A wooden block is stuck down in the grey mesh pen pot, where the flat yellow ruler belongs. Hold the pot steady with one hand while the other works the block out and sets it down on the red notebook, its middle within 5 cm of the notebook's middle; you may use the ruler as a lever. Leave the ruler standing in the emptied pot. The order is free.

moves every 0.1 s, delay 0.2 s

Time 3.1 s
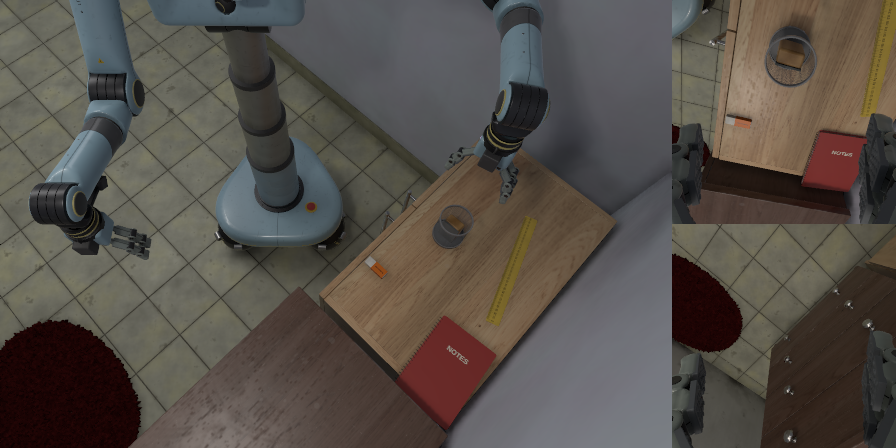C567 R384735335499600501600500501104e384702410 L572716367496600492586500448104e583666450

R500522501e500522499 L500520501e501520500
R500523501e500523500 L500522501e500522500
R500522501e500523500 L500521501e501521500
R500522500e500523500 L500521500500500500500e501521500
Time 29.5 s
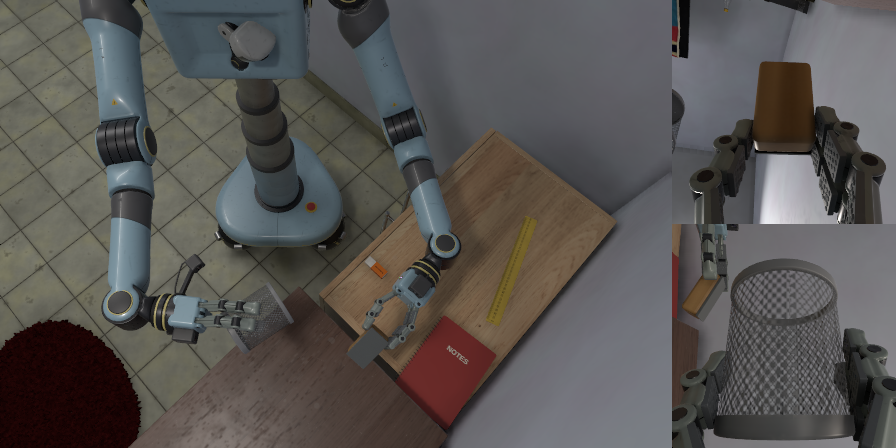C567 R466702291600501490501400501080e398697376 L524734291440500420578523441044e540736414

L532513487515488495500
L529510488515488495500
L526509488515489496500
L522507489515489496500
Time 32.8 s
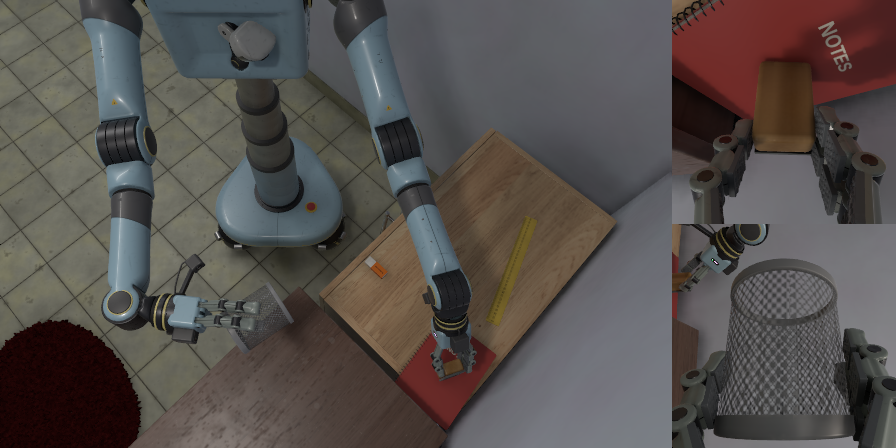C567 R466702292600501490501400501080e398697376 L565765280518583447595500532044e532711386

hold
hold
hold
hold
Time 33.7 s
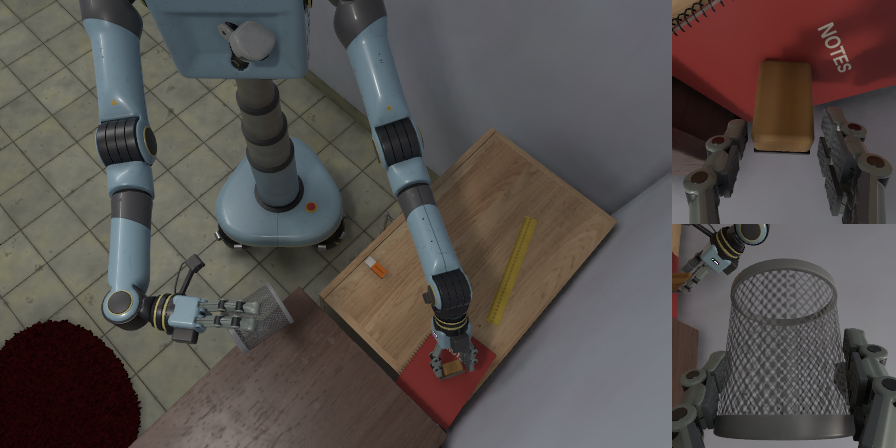C567 R466702291600501490501400501080e398697376 L565765280518583447595500532061e532711387

hold
L500492500
L499479500
L494470498497503501500
L484471498492509502500
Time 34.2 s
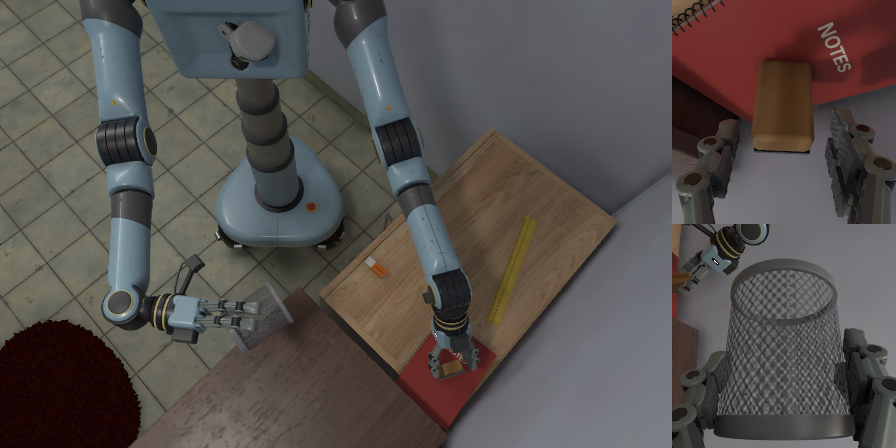C567 R466702291600501490501400501080e398697376 L565764280518583447595500532065e532711387

L476475499489513503500
L471479501488514503500
L468480504488514503503
L465482507488515503500
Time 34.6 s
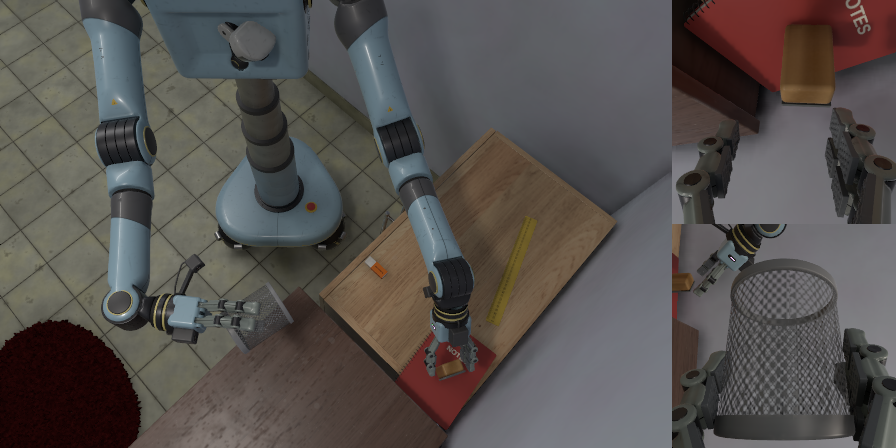C567 R466702292600501490501400501080e398697376 L560753279511578438597504522065e534717391

L464481510489515503507
L463480512489515504500
L462479513488515504509
L461478514488515504500
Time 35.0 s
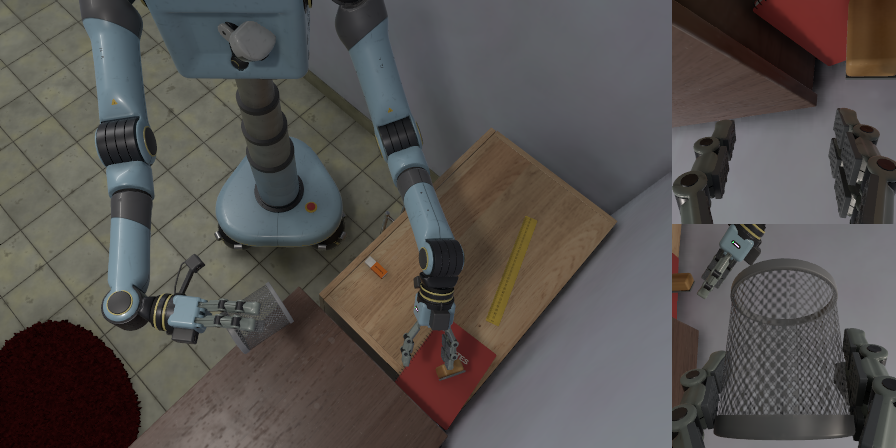C567 R466702292600501490501400501080e398697376 L546745282494567426600509501074e535727400

L461478515489515505513
L462477514489515506500
L465477511489515507513
L468478509490515507500
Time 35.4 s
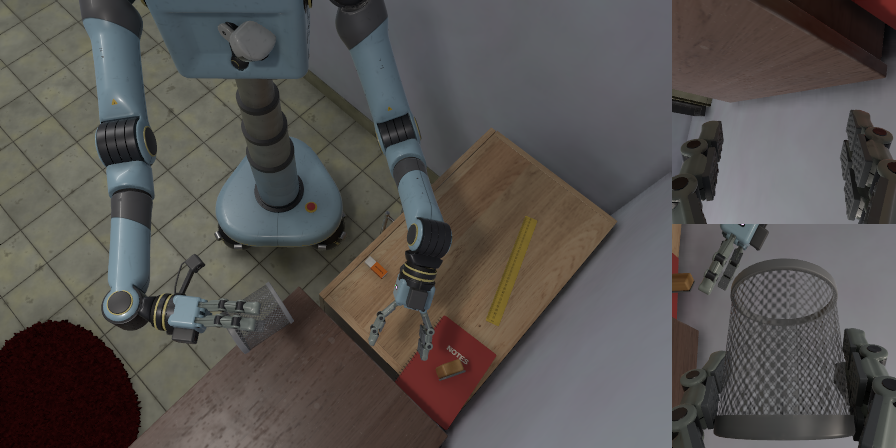C567 R466702292600501490501400501080e398697376 L529736287475554419597513479088e536733407

L470478509490515507505
L471479509490515507500
L473479511489515506500
L474479513488515506500
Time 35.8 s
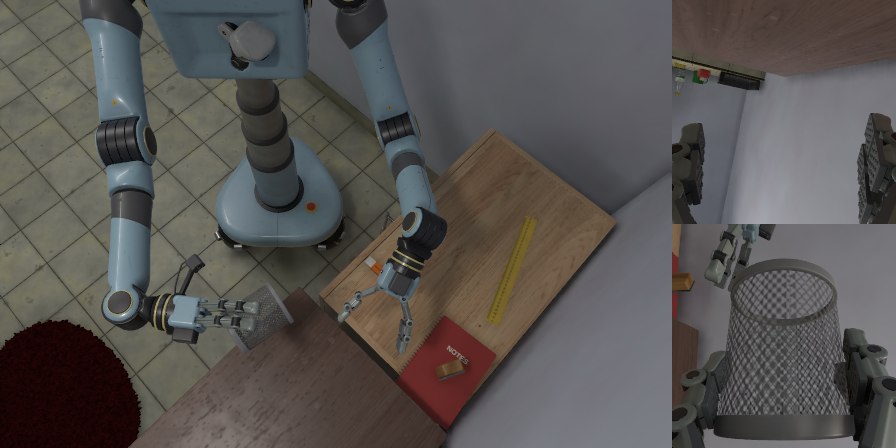C567 R466702291600501490501400501080e398697376 L516727291455539420589516457104e536735410

L475478516488514506500
L476478518488513505500
L477478520487513505500
L478478521487513506500
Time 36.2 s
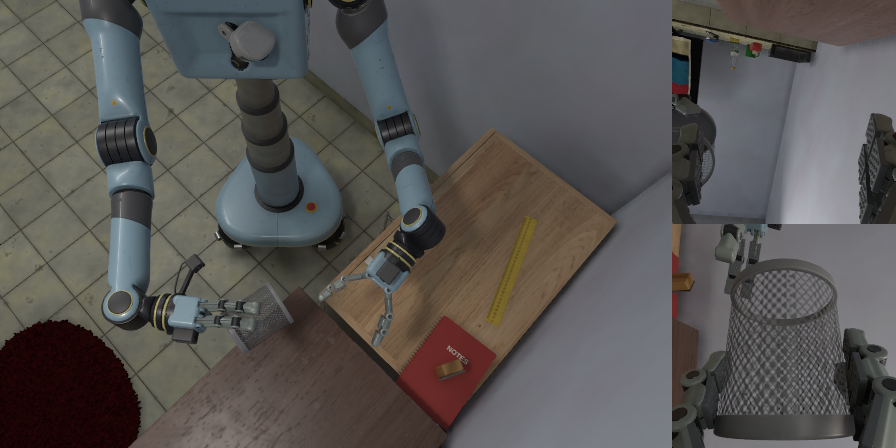C567 R466702291600501490501400501080e398697376 L505719296436522426577514438104e536736412

L477477522486512506500
L476477522486511506500
L477481516489508505500
L480489505494505503500
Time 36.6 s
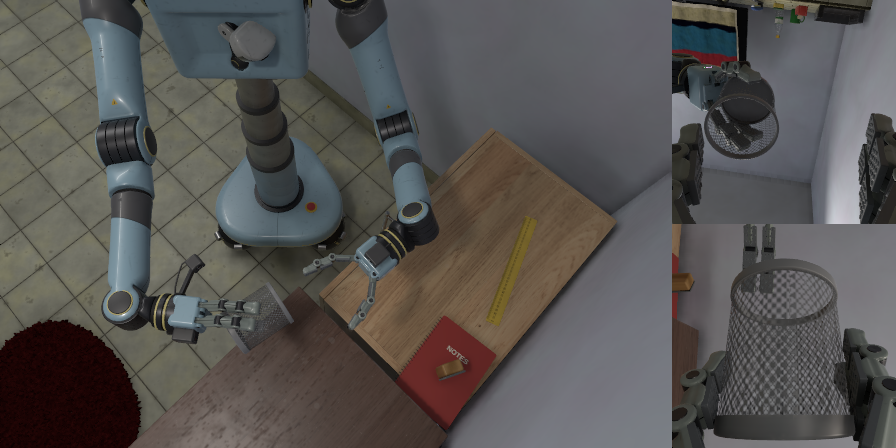C567 R466702291600501490501400501080e398697376 L495710304423505436564506423104e535738414

L486495498
L493498498
L499500500500500500500
hold
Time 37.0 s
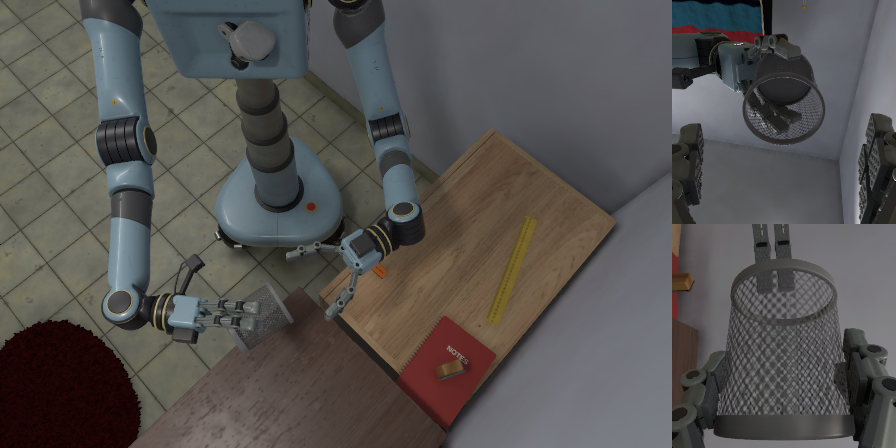C567 R466702291600501490501400501080e398697376 L487705307418495443557500418104e531739413

hold
L491498494499500501500
L482497489
L476496485499501501500
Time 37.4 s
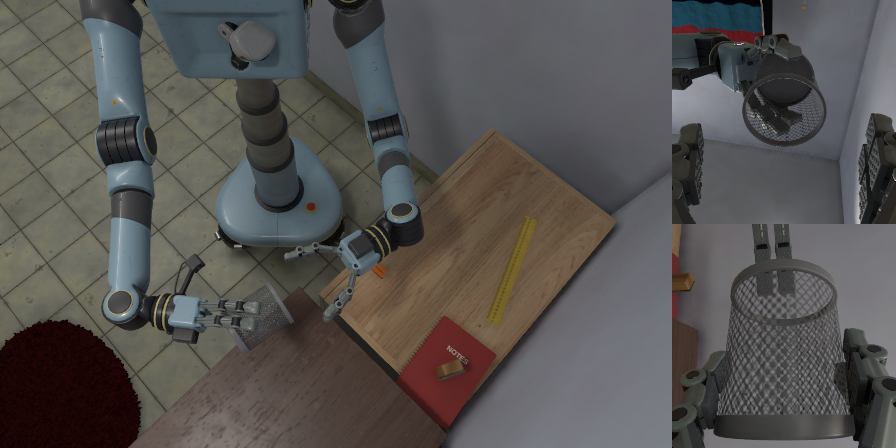C567 R466702291600501490501400501080e398697376 L486705307418494443557500418104e530739413

L476497485
L478497485
L480498487
L484498490
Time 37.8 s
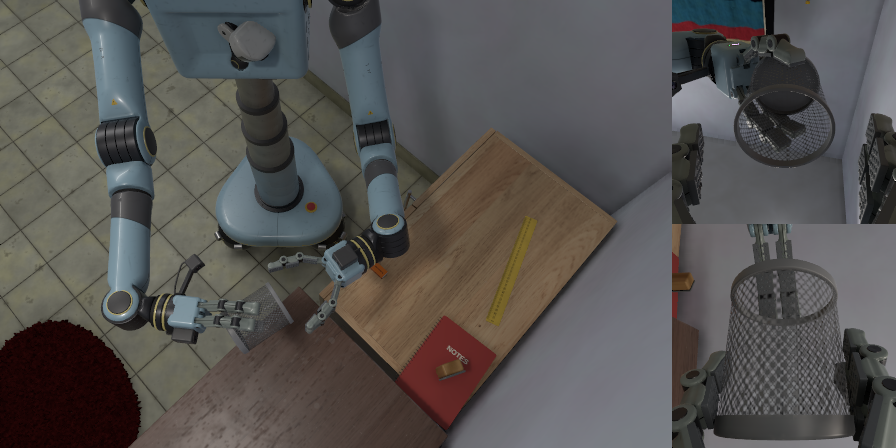C567 R466702291600501490501400501080e398697376 L478704301418492444557500418104e521738407

L489498494
hold
L499499500
hold
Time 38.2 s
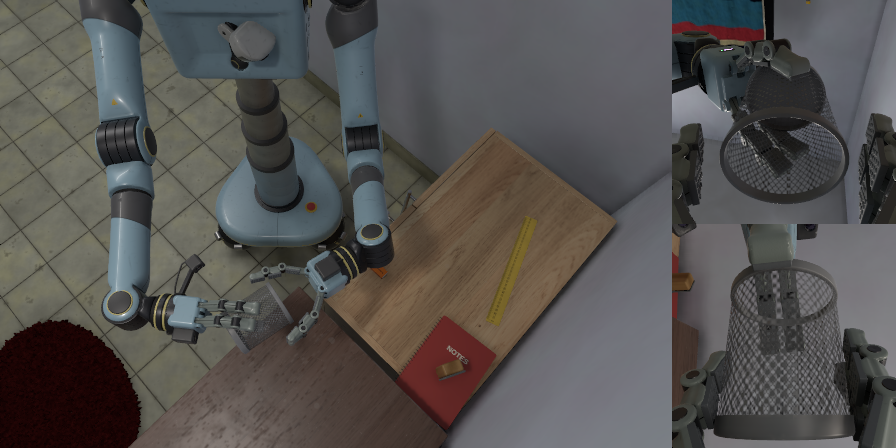C567 R466702291600501490501400501080e398697376 L471703296418493444557499418104e515736403

L500500501500500500460
L500500501500500500460
L500500501500500500460
hold
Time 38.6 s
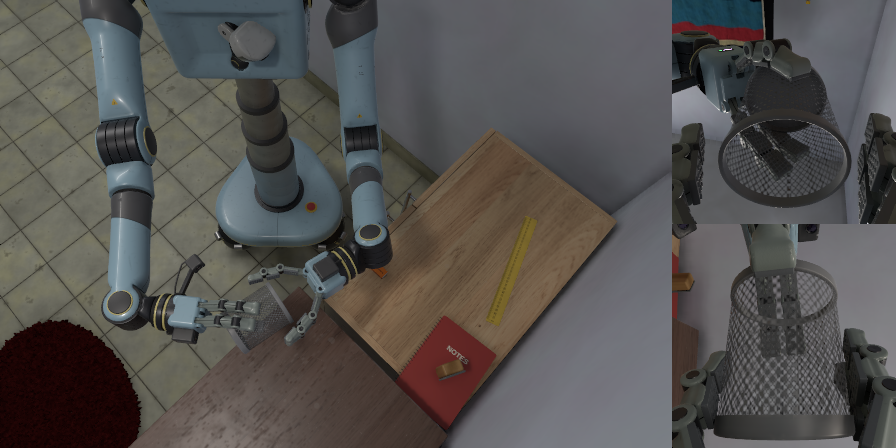C567 R466702291600501490501400501080e398697376 L471703296418493443557500418099e515736403

hold
hold
hold
hold
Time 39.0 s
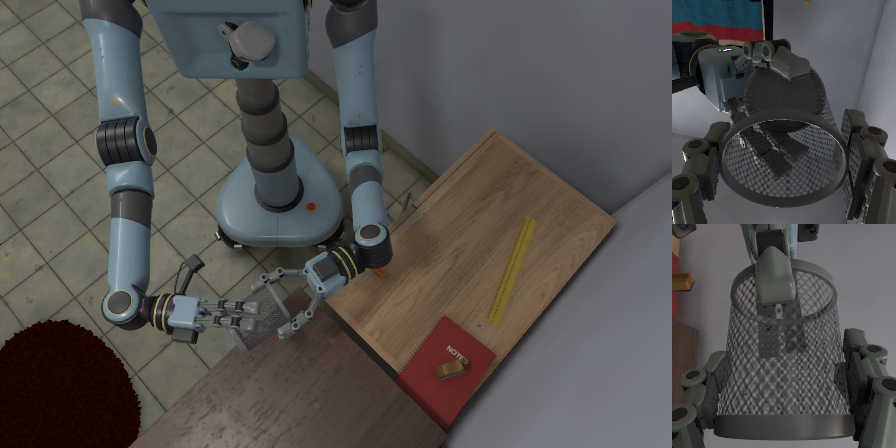C567 R466702291600501490501400501080e398697376 L471703296418493443557500418079e515736403

R500499501500500500517
hold
hold
hold
R494500501
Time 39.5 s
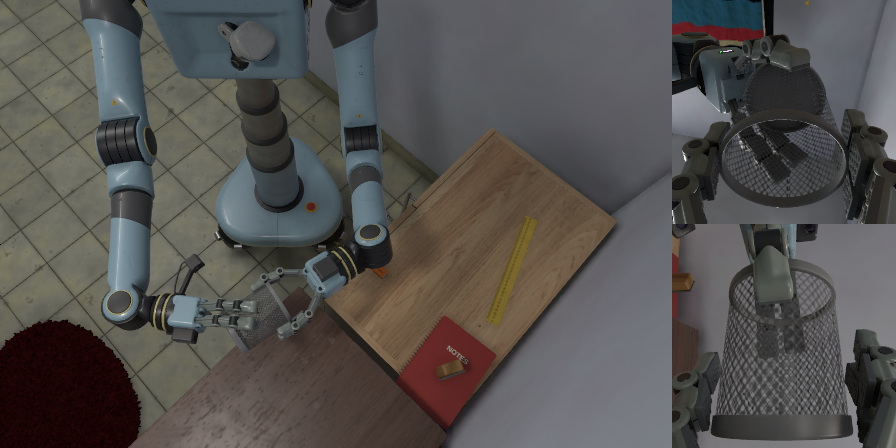C567 R466702292600501490501400501098e398697376 L471703296418493443557500418079e515736403

R482499502
R469499503
R459499505
R457500504 L505504503501499498500
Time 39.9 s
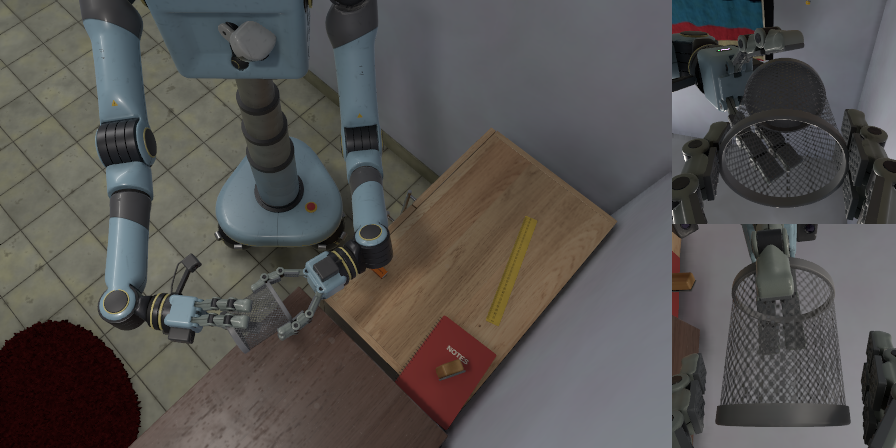C567 R463702292600501490501400500104e396699377 L471703296418493443557500418079e515736403

R458500502500498500500 L515513508504499495500
R466500500 L526522514508498492500
R475499499499498500500 L534526519511498490500
R485499500 L539527523513498488500
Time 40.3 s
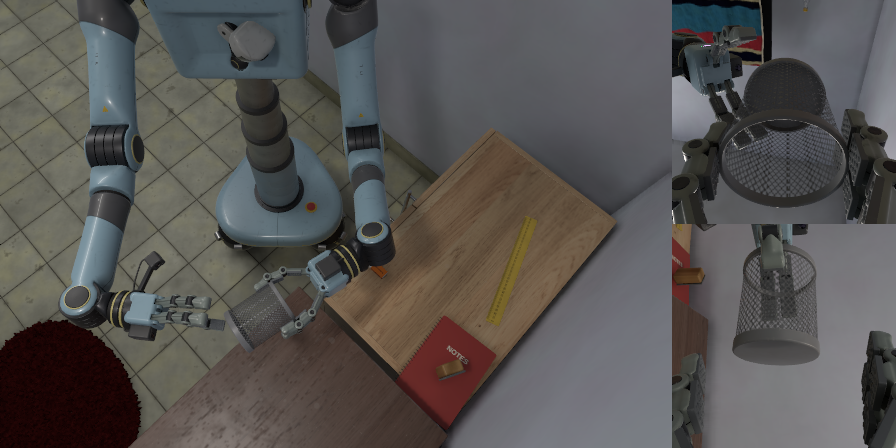C567 R446702293600501491501400500104e387705378 L473706298418497442558500418079e517737404

L542525525514497488500
L543523526514497488500
L543522527514497488500
L543522527514497488500
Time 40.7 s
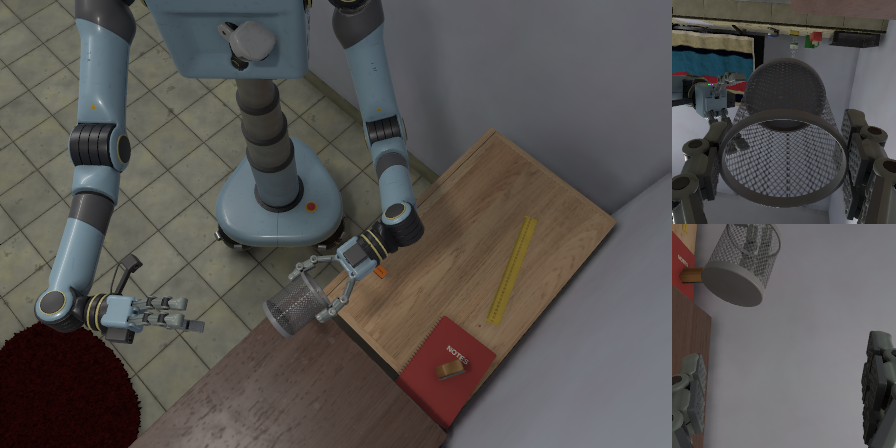C567 R438702292600501493501400501104e383701376 L489717307422520441561505421079e531739413

L543523528514497488500
L543525527513497487500
L543526527514497487500
L543526527514497487500
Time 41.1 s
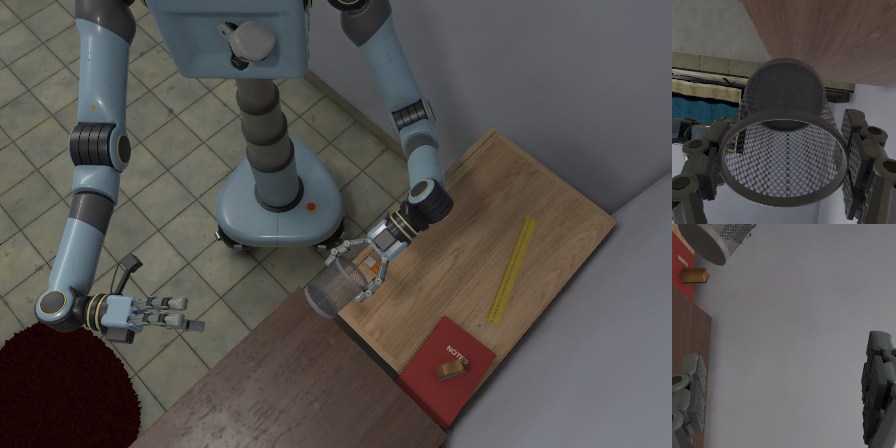C567 R438702292600501493501400501104e383701376 L506726318431545444566510426079e548735422

L543526527514496487500
L543527528513496487500
L543526529513496487500
L543525529514496487500
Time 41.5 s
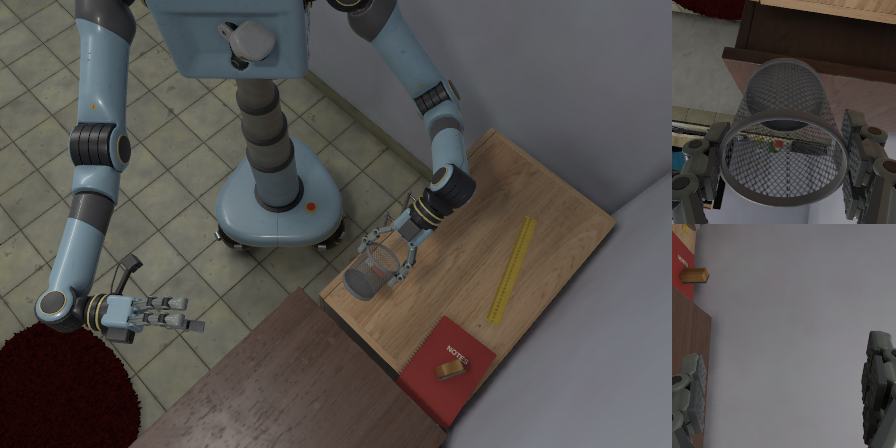C567 R439702292600501493501400501104e383701376 L524737329444567451572511432079e561729430

L543523529514496487500
R499500500 L543522530513497487500
L543521531513497487500
L543520532513496487500
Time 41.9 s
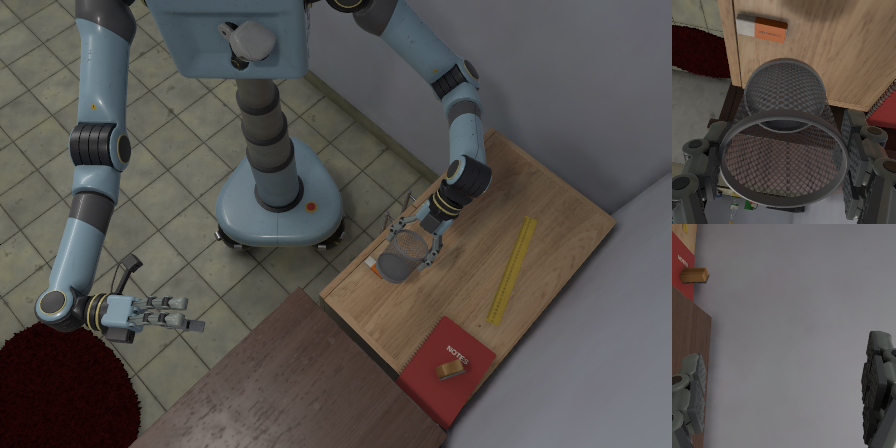C567 R439702292600501493501400501104e383701376 L542748341460584463578510438079e570722438

L544518533513496486500
L543517532513496486500
L539516531512497487500
L532517525510497490500
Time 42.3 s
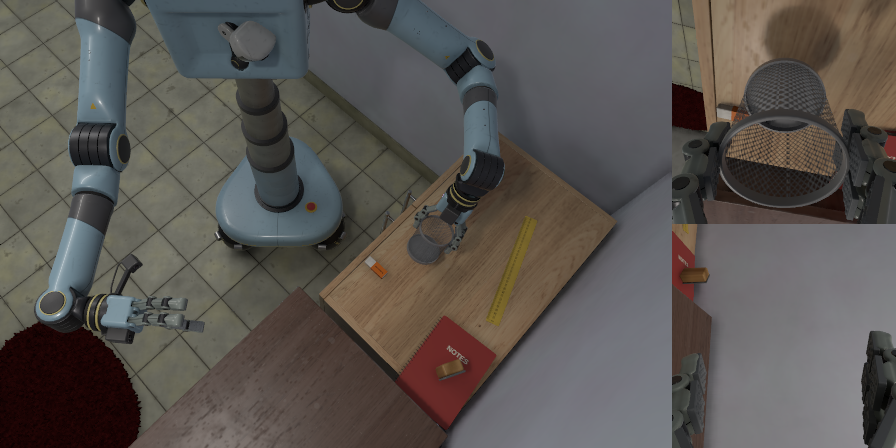C567 R438702292600501493501400501104e383701376 L560756354478595478583506444079e577715445

L521518518507498493500
L511518510503499496500
L504515504501500498500
L500508501
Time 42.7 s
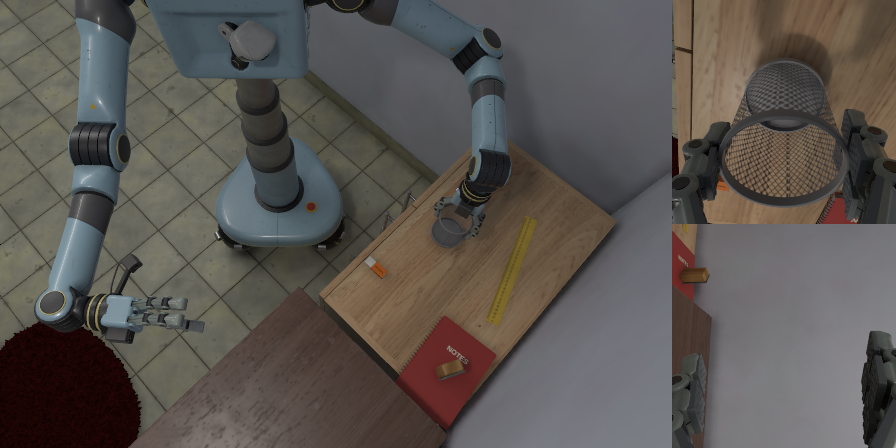C567 R438702292600501493501400501104e383701376 L573764365493599492586502448079e580711449

L499503500
hold
hold
hold
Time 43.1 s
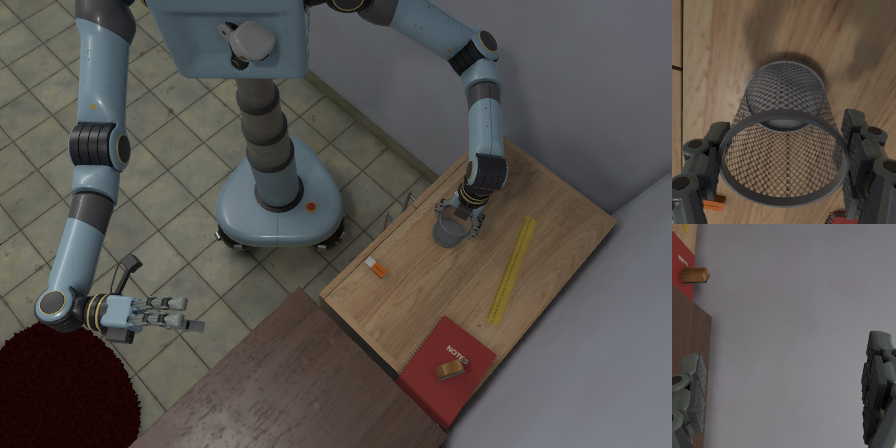C567 R438702292600501493501400501104e383701376 L574768366495600492586500448079e579713450

hold
hold
R500500500
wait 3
L499501500500500500522
hold
hold
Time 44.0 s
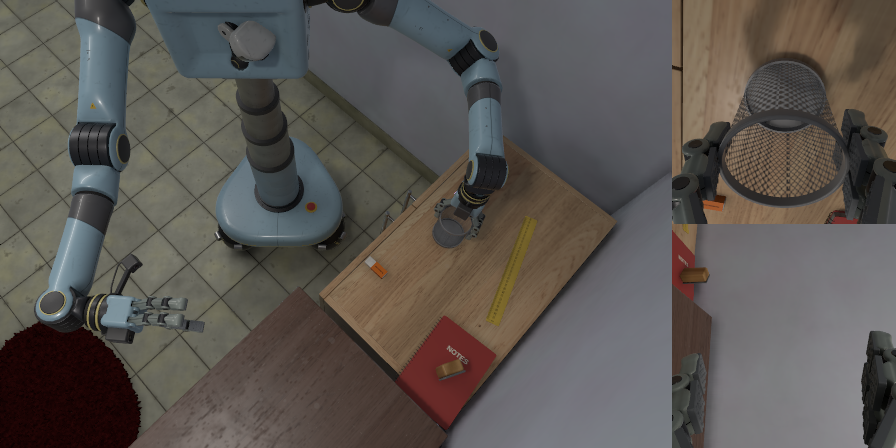C567 R438702292600501493501400501104e383701376 L574768366495600492586500448079e579713450

hold
L500499501
hold
L501492501
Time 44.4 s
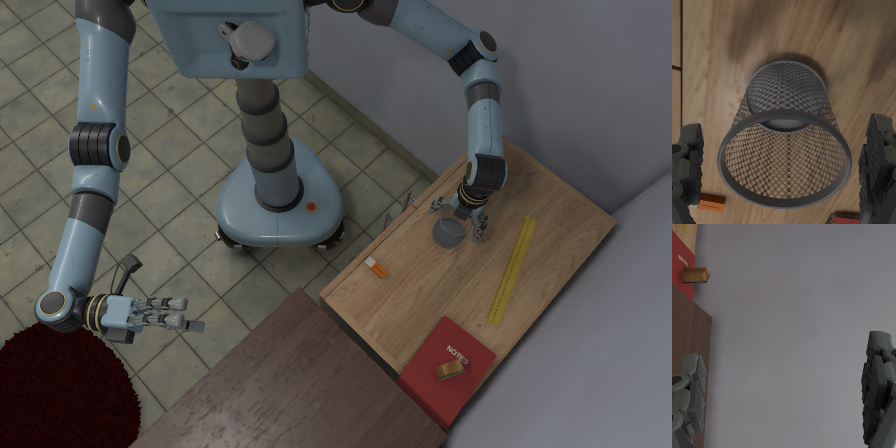C567 R438702292600501493501400501104e383701376 L574768366495600492586500448104e579714450

L501479502
L504467501
L510461500501500500500
L521465496502501502495
